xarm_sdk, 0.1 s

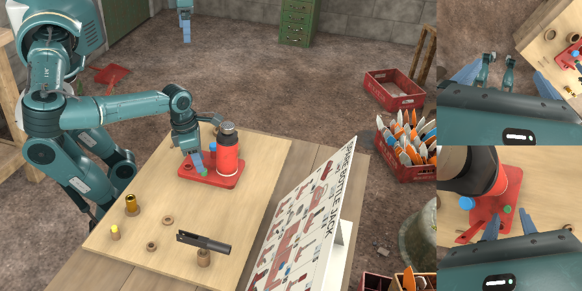R 401 -442 77, 25 -2 -97, -10 -100 0, 41. L 413 -54 287, 0 0 -100, 0 -100 0, 110. Base. Camera 296 -1338 828, 14 78 -61, 99 -17 0
right.set_servo_cartesian([401.2, -442.4, 76.7, -179.9, -14.4, -5.7])
right.set_gripper_position(320)
left.set_servo_cartesian([413.3, -54.1, 286.6, 180.0, 0.0, 0.0])
left.set_gripper_position(850)
base.move(0.0, 0.0, 0.0)

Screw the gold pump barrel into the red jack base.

right.set_servo_cartesian([366.5, -459.6, 92.9, -180.0, -11.2, -10.2])
right.set_gripper_position(353)
left.set_servo_cartesian([413.0, -54.1, 286.7, 180.0, 0.0, 0.0])
base.move(0.0, 0.1, 0.0)
